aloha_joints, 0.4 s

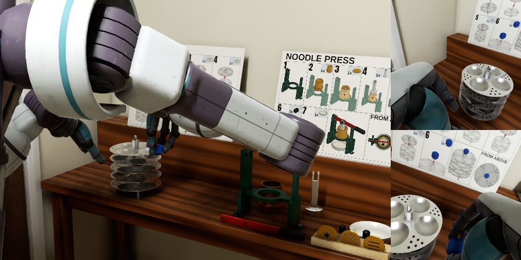R joints 63 39 -64 117 29 -88 89, 658 -67 178, 7 22 -97, 95 -32 0, 23, tips 21 36 153, 34 79 155, 9 79 154. L joints 19 25 -29 135 -1 -90 86, 554 78 169, 33 -46 -82, -81 -59 0, 18, tips 21 -31 153, 23 -85 155, 9 -54 92. Torso joints 557. Base. Camera -841 -627 625, 93 28 -24, 29 -96 1
[0.337, 0.432, -0.508, 2.361, -0.011, -1.565, 1.500, 0.15, 0.021, -0.031, 0.153, 0.023, -0.085, 0.155, 0.009, -0.054, 0.092, 1.094, 0.687, -1.118, 2.044, 0.504, -1.532, 1.546, 0.19, 0.021, 0.036, 0.153, 0.034, 0.079, 0.155, 0.009, 0.079, 0.154, 0.557, 0.000, 0.000, 0.000]

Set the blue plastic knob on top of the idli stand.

[0.337, 0.431, -0.508, 2.360, -0.010, -1.565, 1.500, 0.15, 0.021, -0.031, 0.153, 0.023, -0.086, 0.154, 0.009, -0.054, 0.093, 1.201, 0.584, -1.095, 1.915, 0.626, -1.478, 1.358, 0.07, 0.023, 0.042, 0.151, 0.033, 0.073, 0.153, 0.009, 0.078, 0.153, 0.557, 0.000, 0.000, 0.000]
